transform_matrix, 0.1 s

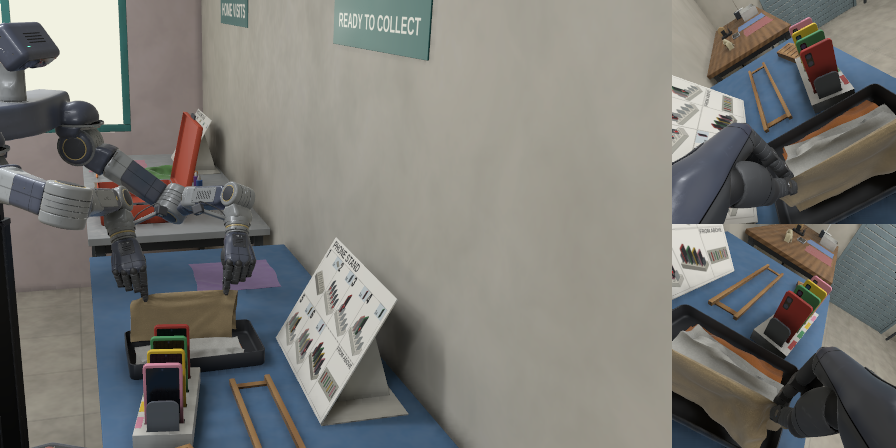R 412 -111 144, 15 9 -98, 51 -86 0, 0, tips 15 39 125, 17 53 126, 6 45 63, -10 43 56, -22 41 51. L 581 -7 143, -15 -9 -98, -51 86 0, 0, tips 15 -42 126, 16 -54 126, 6 -45 63, -10 -43 56, -22 -42 51. Base. Camera 1176 -1644 820, -19 94 -28, 98 21 4
right matrix: 0.845 0.514 0.149 0.412 0.506 -0.858 0.091 -0.111 0.175 -0.002 -0.985 0.144; gripper: 0.000; thumb: 0.015 0.039 0.125; index: 0.017 0.053 0.126; middle: 0.006 0.045 0.063; ring: -0.010 0.043 0.056; little: -0.022 0.041 0.051
left matrix: -0.848 -0.507 -0.154 0.581 -0.499 0.862 -0.090 -0.007 0.179 0.001 -0.984 0.143; gripper: 0.000; thumb: 0.015 -0.042 0.126; index: 0.016 -0.054 0.126; middle: 0.006 -0.045 0.063; ring: -0.010 -0.043 0.056; little: -0.022 -0.042 0.051
base: 0.000 0.000 0.000

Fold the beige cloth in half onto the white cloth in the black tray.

right matrix: 0.845 0.514 0.149 0.416 0.505 -0.858 0.092 -0.119 0.175 -0.002 -0.985 0.135; thumb: 0.016 0.055 0.120; index: 0.019 0.037 0.120; little: -0.021 0.041 0.051
left matrix: -0.848 -0.507 -0.153 0.585 -0.499 0.862 -0.089 -0.015 0.177 0.001 -0.984 0.134; thumb: 0.016 -0.060 0.119; index: 0.019 -0.036 0.119; ring: -0.010 -0.043 0.055
